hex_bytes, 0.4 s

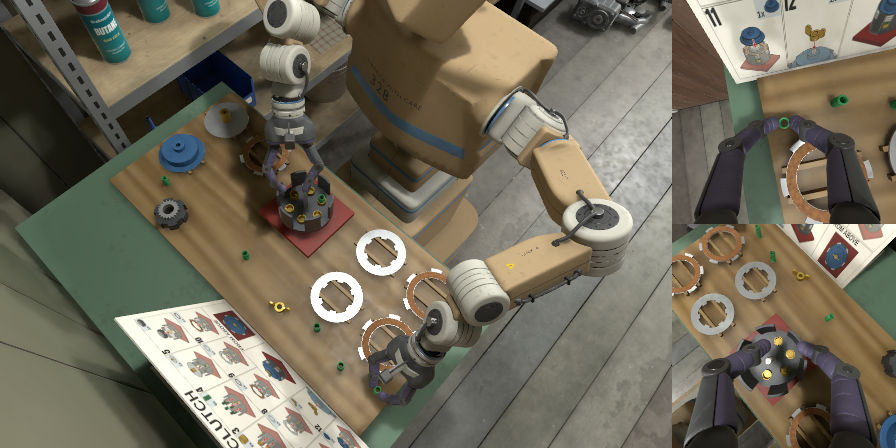R -68 802 474, 3 85 -53, -100 1 -5, 30, tips 0 -23 146, 0 23 146. L 98 914 107, -40 87 -30, -59 0 81, 9, tips 0 14 146, 0 -12 146. Base. Camera 970, 2 90 44, 100 -2 0

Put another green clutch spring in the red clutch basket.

8E7B20AD88338967A2C33800800800800800800811B2858E800800800FFF8007E57F98008147FA800800800
